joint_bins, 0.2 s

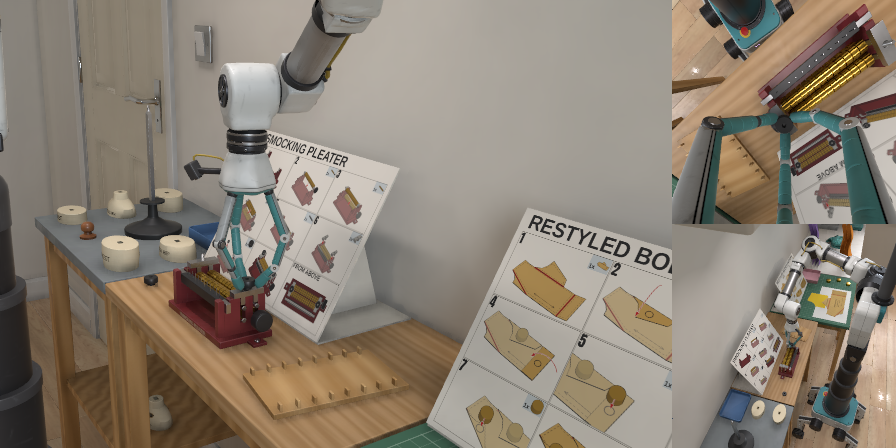R joints 97 21 -127 108 -95 55 -123, 376 -26 95, -1 0 -100, 88 48 0, 20, tips 0 -16 198, 15 7 199, -13 10 199. Torso joints 457. Camera 4 -1041 500, 44 85 -28, 89 -45 3

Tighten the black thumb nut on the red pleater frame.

132 128 128 130 132 129 212 7 128 128 128 128 128 128 128 127 127 122
